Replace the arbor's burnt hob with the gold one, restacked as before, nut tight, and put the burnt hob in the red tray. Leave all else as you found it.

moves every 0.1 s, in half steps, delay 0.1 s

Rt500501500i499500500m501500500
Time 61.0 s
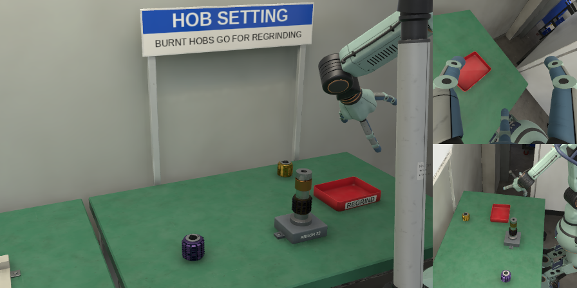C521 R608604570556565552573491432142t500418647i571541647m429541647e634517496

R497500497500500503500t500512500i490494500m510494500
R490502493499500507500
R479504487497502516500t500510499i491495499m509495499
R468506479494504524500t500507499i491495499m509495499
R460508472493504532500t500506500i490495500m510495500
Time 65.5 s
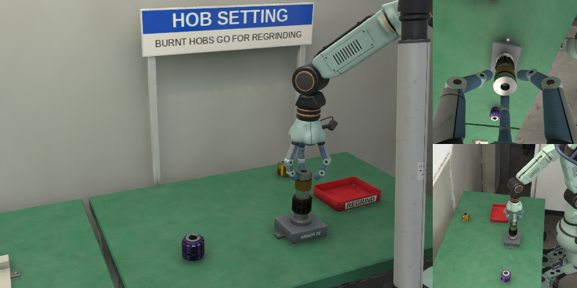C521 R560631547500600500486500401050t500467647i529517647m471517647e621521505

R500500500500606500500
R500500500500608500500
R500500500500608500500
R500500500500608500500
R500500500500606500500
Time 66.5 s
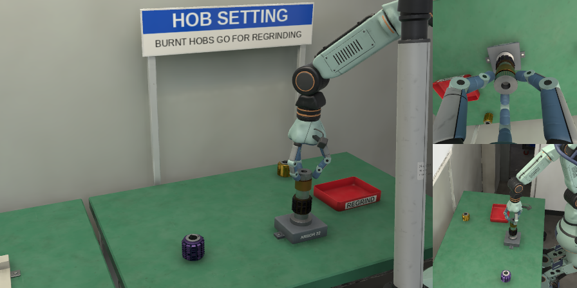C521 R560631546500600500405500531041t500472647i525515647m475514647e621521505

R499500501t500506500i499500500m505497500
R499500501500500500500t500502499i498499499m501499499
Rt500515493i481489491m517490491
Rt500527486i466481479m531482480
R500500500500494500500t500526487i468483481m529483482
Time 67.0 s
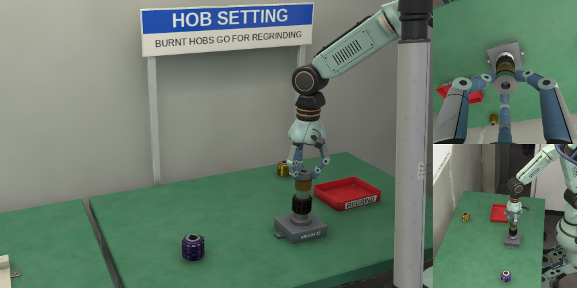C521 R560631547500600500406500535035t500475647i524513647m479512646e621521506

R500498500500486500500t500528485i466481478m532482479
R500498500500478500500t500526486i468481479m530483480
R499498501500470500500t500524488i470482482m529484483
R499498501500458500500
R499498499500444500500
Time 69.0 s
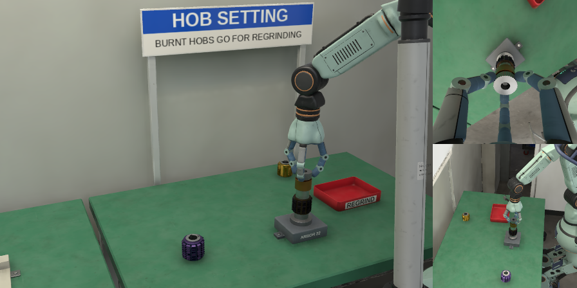C521 R560631546499600500563500422038t500473647i524514647m476513647e621521505

R500500500499590499500t500494500m495503500
R500500500500604500500t500497500i502501500m497502500
R500500500500610500500
R500500500500610500500
R500500500500608500500i499500500
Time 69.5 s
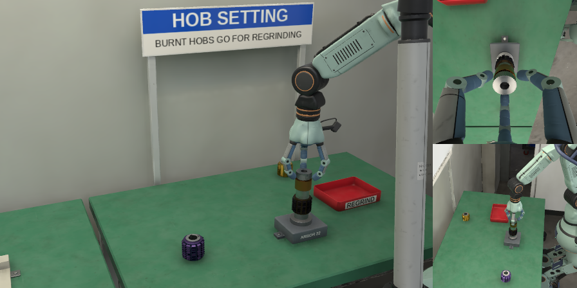C521 R560631546500600500468500405048t500468646i528516647m472516646e621521505

R500500500500610500500
R500500500500612500500
R500500500500610500500
R500500500499608501500
R500500500499608501500
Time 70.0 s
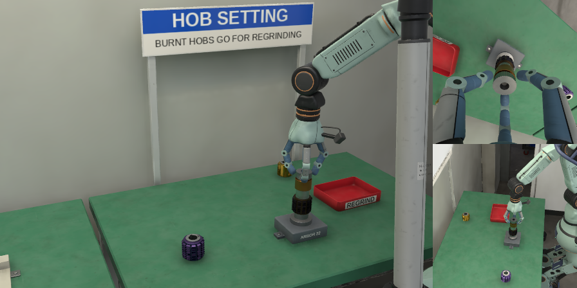C521 R560631546500600500402500479048t500468646i528516647m472516646e621521505

R500500500500610500500
R500500500499610499500
R500500500500610500500
R499500501500610500500
R500500500500610500500
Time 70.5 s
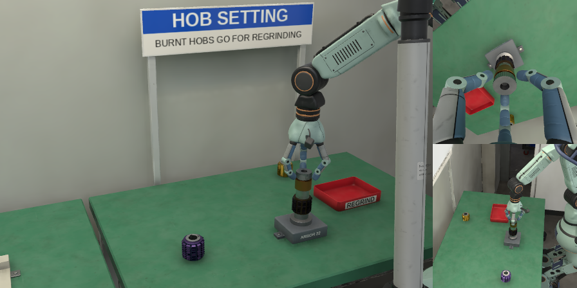C521 R560631546500600500426500567048t500468646i528516647m472516646e621521505

R500500500500608500500
R500500500500608500500
R500500500500610500500
R500500500500610500500
R500500500501608501500
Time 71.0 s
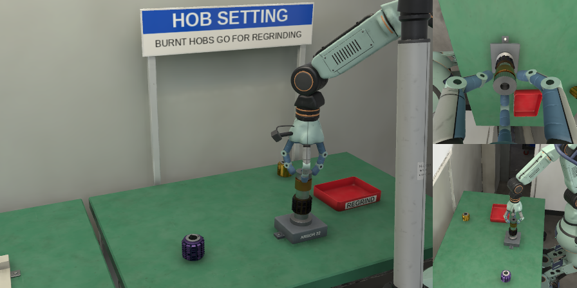C521 R560631546500600500530500595048t500468646i528516647m472516646e621521506

R500500500501610501500
R500500500500610500500
R500500500500610500500
R500500500500608500500
R500500500500610500500i499499500m501500500
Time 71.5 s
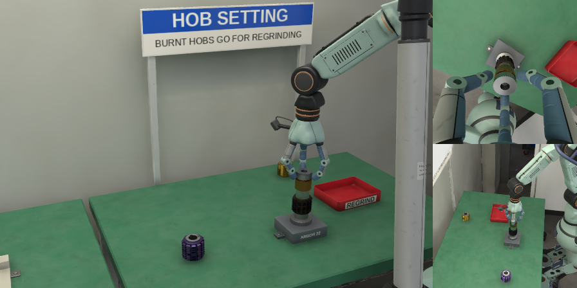C521 R560631546500600500595500533048t500468646i528516647m472516646e621521505

R500500500500596500500t500504500i496497500m504498500
R500500500500572500500
R500500500500546500500t500504500i496497500m504498500
Rt500504500i496498500m504498500
Rt500504500i498499500m504498500
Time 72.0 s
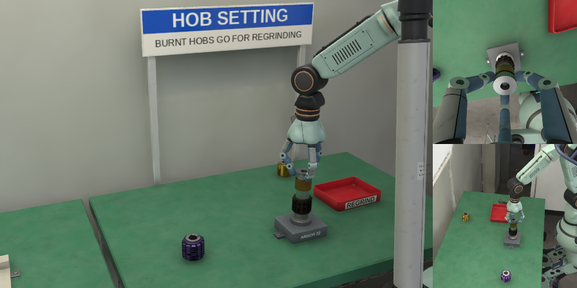C521 R560631546500600500594500466039t500472646i524513647m476514647e621521505

R500500500500500500500t500499500m500499500
Rt500513495i482490492m517490492
R500500500500486500500t500524488i469482480m530482481
R500500500500462500500t500529484i464480474m536479474
R500500500500434500500t500527485i466480476m534481476
R500498500500408500500t500526486i467481477m533482477
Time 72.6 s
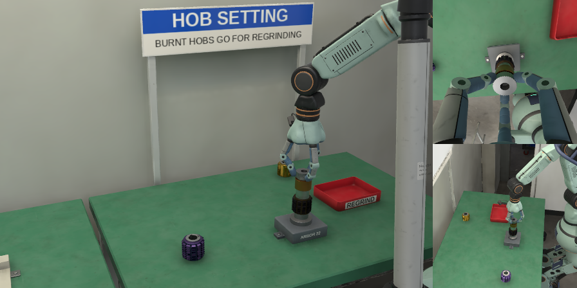C521 R560631546500600500599500485034t500475645i521513646m478512646e621521506

R500498500500394500500t500525487i468481478m533482478
R500498500501390501500
R500498500500390500500t500524488i469481479m532482479
R500498500500390500500
R500498500500390500500m532483479
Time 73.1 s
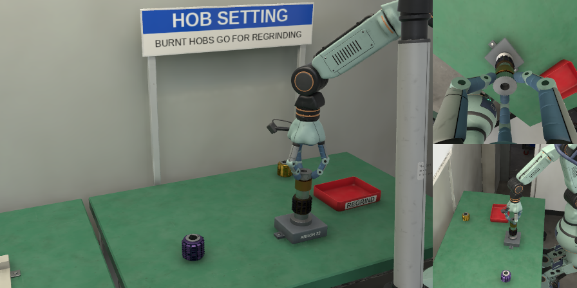C521 R560631546500600500566500575034t500475645i522512646m478512646e621521505

R500498500500390500500
R500498500500388500500
R500498500500390500500
R500498500500392500500
R499498501500392500500
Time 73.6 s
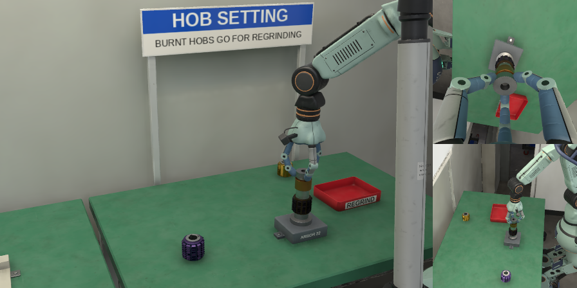C521 R560631546500600500469500595034t500475645i522512646m478513646e621521505

R499498501500390500500
R499498501500388500500
R499498501500390500500
R499498501500392500500
R499498499500390500500
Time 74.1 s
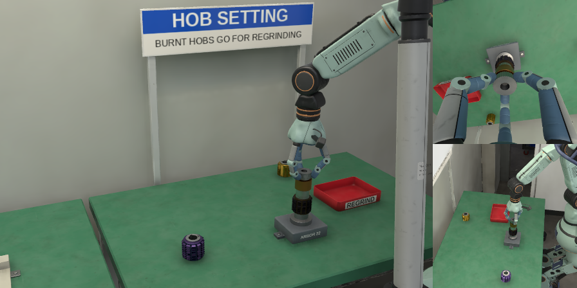C521 R560631546500600500402500522034t500475645i522512646m478513646e621521505

R499498499500388500500
R497498500500390500500
R497498500500390500500
R499498499500390500500
R499498499500390500500
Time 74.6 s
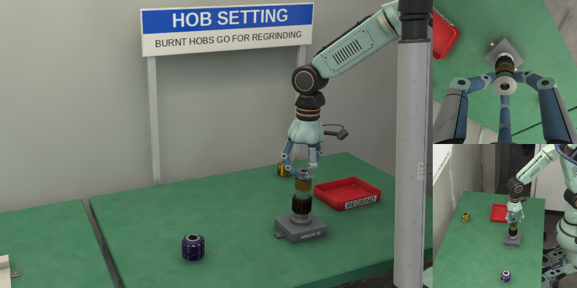C521 R560631546500600499440499420034t500475645i522512646m479513646e621521505

R499498499501390501500
R499498499501390501500
R499498499500390500500
R497498500501388499500t500523489i470483481m530484481
R500498500500404500500t500511496i484491493m515492493
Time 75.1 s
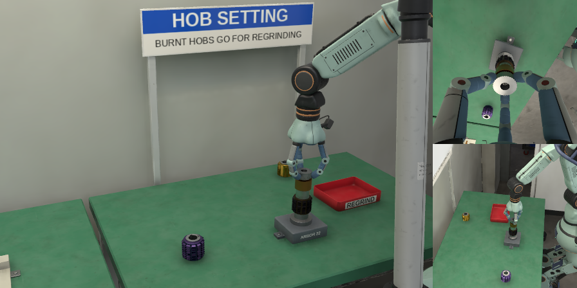C521 R560631546500600500529500404034t500475645i522512646m479513646e621521505

R500498500500426500500t500499500i500499500m500499500
R499500499500470500500t500498500i502501500m498501500
R499500499500520500500t500496500i503502500m497502500
R500500500500562500500
R500500500500592500500
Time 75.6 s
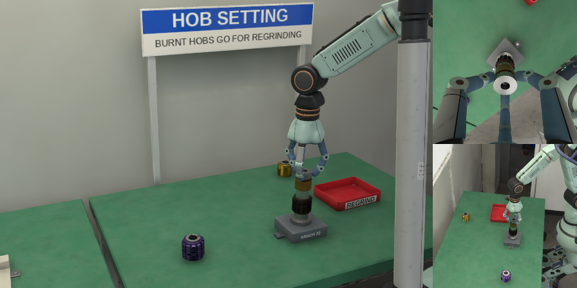C521 R560631546500600500554500416041t500472646i525514647m476514646e621521505

R500500500500606500500t500500499
R500500500500608500500t500500499i501501500m499501500
R500500500500610500500t500499501i502501500m498501500
R500500500500612500500t500498501
R500500500500608500500t500498501
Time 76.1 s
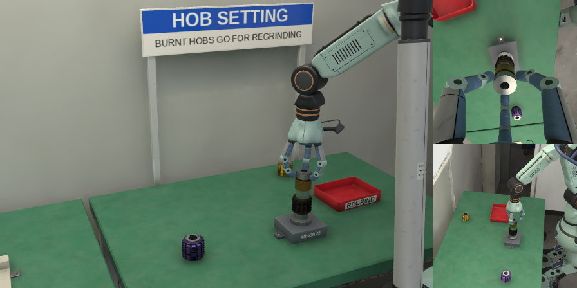C521 R560631546500600500458500409045t500470646i527515647m474516646e621521505

R500500500500610500500
R500500500500610500500
R500500500500610500500
R500500500500608500500
R500500500500612500500
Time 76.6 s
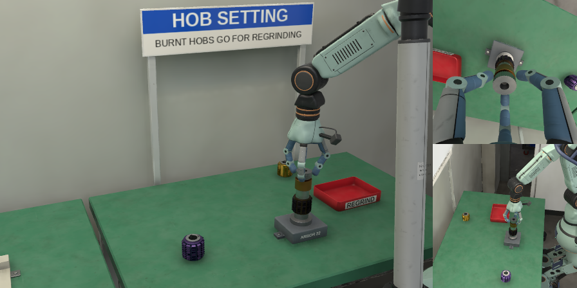C521 R560631546500600500401500489047t500469646i527516647m473516646e621521505

R500500500500612500500
R500500500499608501500
R500500500499610501500
R500500500500610500500
R500500500500608500500
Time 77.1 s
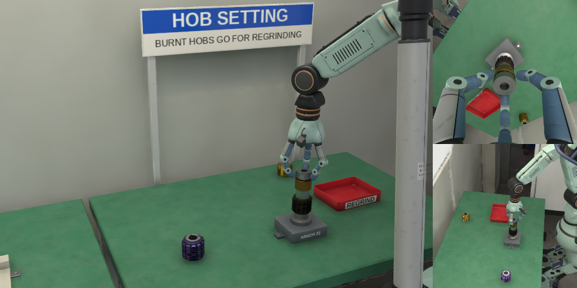C521 R560631546500600500441500581047t500469646i527516647m473516646e621521505

R500500500500610500500
R500500500500610500500
R500500500500610500500
R500500500500610500500
R500500500500610500500
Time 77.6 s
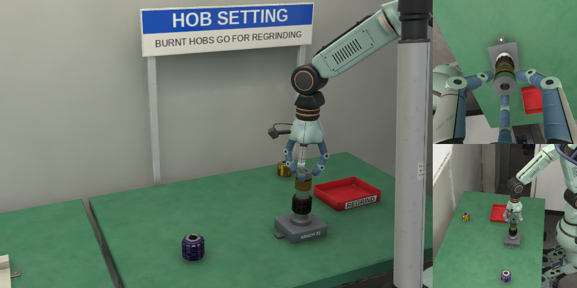C521 R560631546500600500540500592047t500469646i528516647m473516646e621521505

R500500500500608500500
R500500500500610500500
R500500500500610500500
R500500500500610500500i499500500
R500500500500594500500t500504500i496498500m504498500
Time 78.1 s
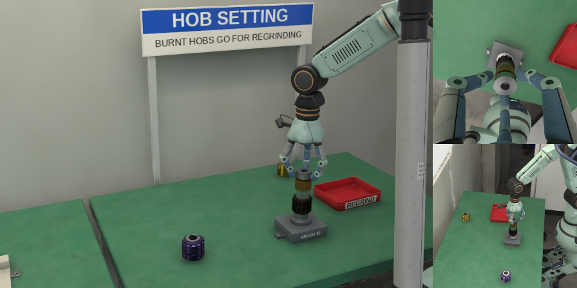C521 R560631546500600500599500512047t500469646i527516647m473516646e621521505

R500500500500572500500
R500500500500544500500t500504500i496497500m503498500
R500500500500520500500t500504500i496497500m503498500
Rt500504500i499500500m504497500
Rt500499500i498500499m500499500
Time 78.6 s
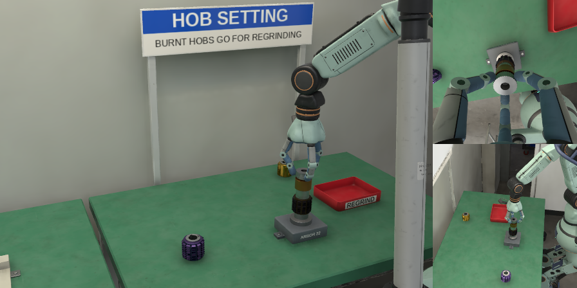C521 R560631546500600500594500465038t500473646i524513647m476514647e621521505

Rt500510496i485492493m513492494
R500500500500484500500t500517493i476487488m521487489
R500500500500462500500t500518492i475486487m523487488
R500500500500434500500
R499498499500408500500i478486488m523488488
R500498500500396500500
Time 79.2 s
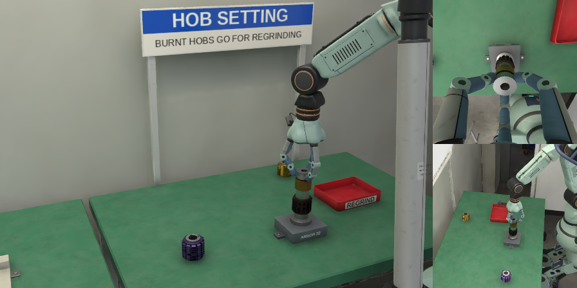C521 R560631546500600500600500493034t500475646i522513646m477512646e621521505

R500500500501392501500t500518492i476485487m524487487
R500498500501390501500t500521490i473483484m528486484
R500498500500390500500t500523488i471482481m530484481
R500498500500390500500t500524488i469481480m532484480
R499498501500390500500
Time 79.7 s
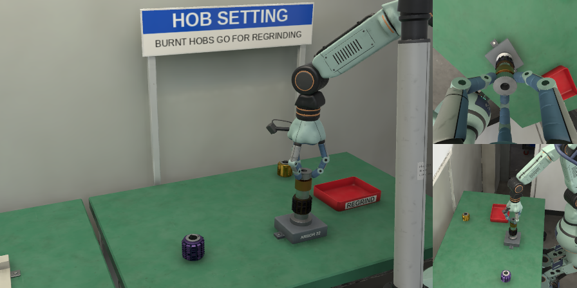C521 R560631546500600500558500581034t500475646i522513646m478513646e621521505

R499498501500390500500
R499498501500390500500
R499498501500390500500
R499498501500388500500
R499498501500388500500
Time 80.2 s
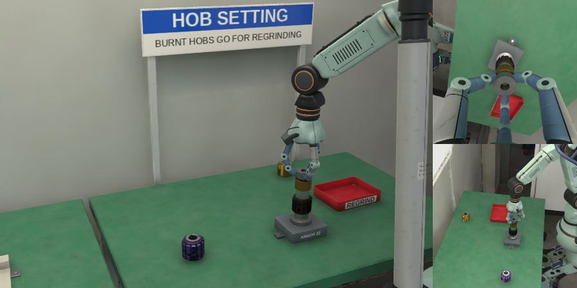C521 R560631546500600500460500592034t500475646i522512646m478513646e621521505

R499498501500390500500
R499498501500390500500
R497498500500390500500
R497498500500390500500
R497498500501392501500
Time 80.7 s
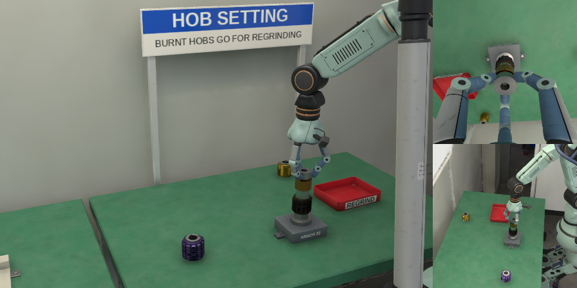C521 R560631546500600500400500500034t500475646i522512646m478513646e621521505

R497498500501390501500
R497498500500390500500
R497498500500392500500
R497498500500392500500
R499498499500390500500
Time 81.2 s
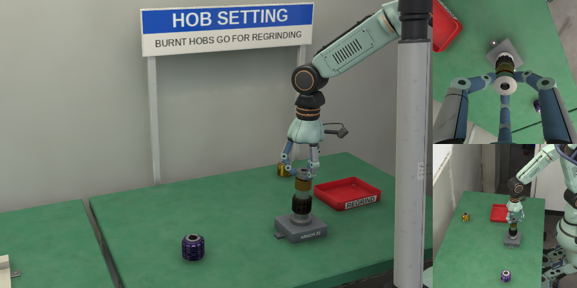C521 R560631546500600500440500420034t500475646i522512646m479513646e621521505

R499498499500390500500
R499498499500388500500
R499498499500388500500t500523488i470482481m529484482
R500498500501404501500t500512495i484491493m515492493
R500498500501428501500t500499500i500500501m500500501
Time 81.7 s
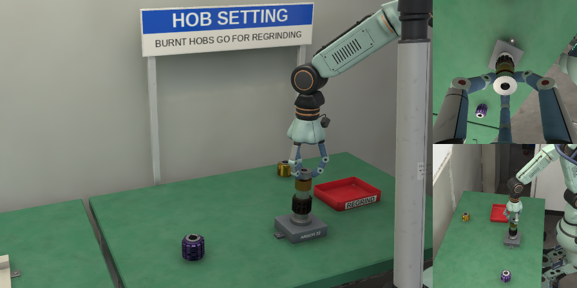C521 R560631546500600500539500408034t500475646i523512646m479513646e621521505

R500500500500468500500t500497500i502501500m498501500
R500500500500518500500t500496500i503502500m497502500
R500500500500562500500t500497500i503501499
R500500500500592500500
R500500500500604500500i502501500m498501500
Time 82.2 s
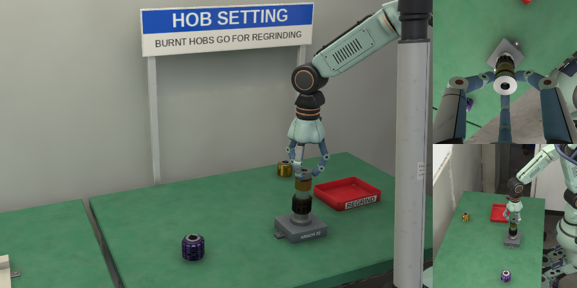C521 R560630546500600500539500408042t500471646i526514646m475515646e621521505

R500500500500610500500t500498500i501502500m498501500
R500500500499610501500
R500500500499610501500
R500500500500610500500m499500500
R500500500500608500500
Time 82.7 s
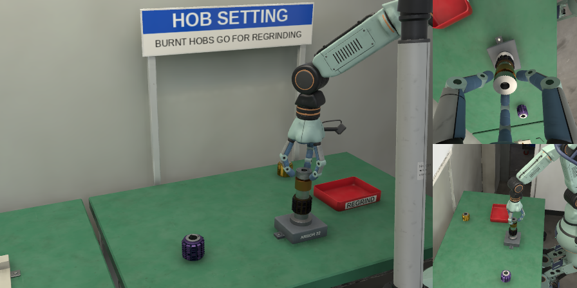C521 R560630546499600500449500414046t500469646i527516646m473516646e621521505

R500500500500610500500
R500500500500610500500
R500500500500610500500
R500500500499610501500
R500500500499610501500
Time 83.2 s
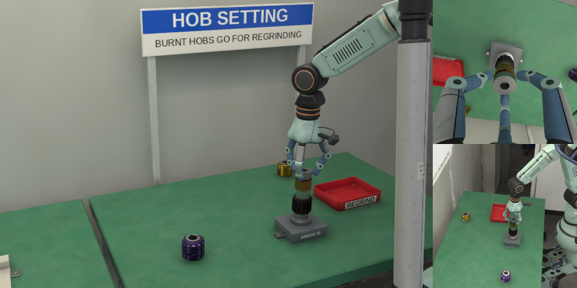C521 R560630546500600500400500500047t500469646i527516646m473516646e621521505

R500500500500610500500
R500500500499610499500
R500500500500610500500
R500500500500610500500
R500500500499608501500
